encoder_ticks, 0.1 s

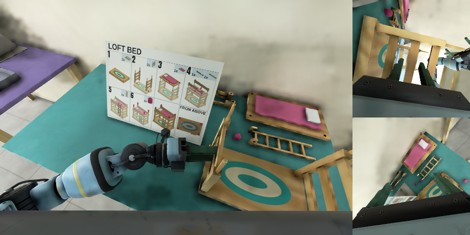R joints 139 69 -61 120 -86 115 109, 424 -365 409, 46 -12 -88, -78 -53 -34, 110. L joints 59 29 -64 117 -79 23 32, 360 -98 124, 1 -100 0, 0 0 100, 40. Torso joints 371. Base. Head 0 53. Camera 201 0 504, 60 0 -80, 0 -100 0
3632,2827,1352,3419,1073,3358,3288,110,2725,2378,1322,3376,1144,2306,2408,40,371,0,0,2048,2049,2651

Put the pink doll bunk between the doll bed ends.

3630,2822,1348,3413,1069,3360,3292,110,2720,2385,1329,3380,1153,2311,2400,40,371,0,0,2048,2050,2650
